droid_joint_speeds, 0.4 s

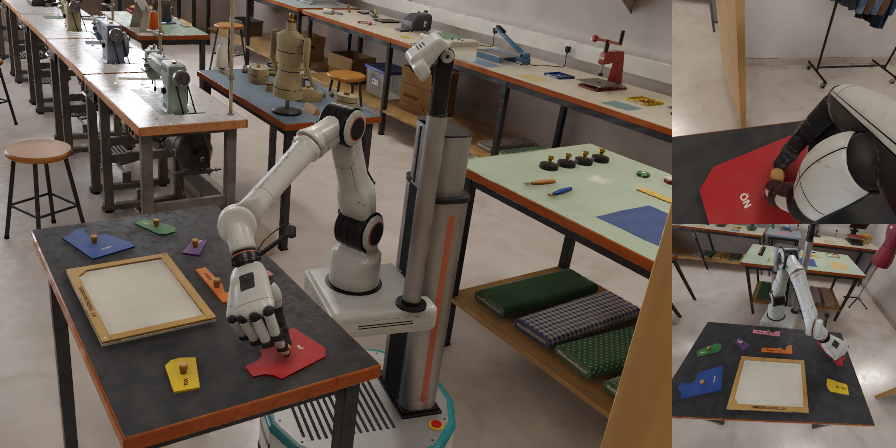R joints -36 15 104 39 61 -74, 396 477 831, -41 19 -89, 35 94 4, 3, tips 22 47 176, 23 81 178, 9 62 98, -14 57 87, -30 57 78. Torso joints 294. Base. Camera 753 1751 1711, -31 -86 -40, -95 30 8

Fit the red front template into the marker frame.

[0.00, -0.02, -0.01, -0.03, 0.02, 0.03, 1.00, -0.002, 0.003, 0.001, 0.000, 0.000, 0.000, 0.000, 0.001, -0.014, 0.001, 0.002, -0.010, -0.002, 0.004, -0.011, 0.000, 0.000, 0.000, 0.000]
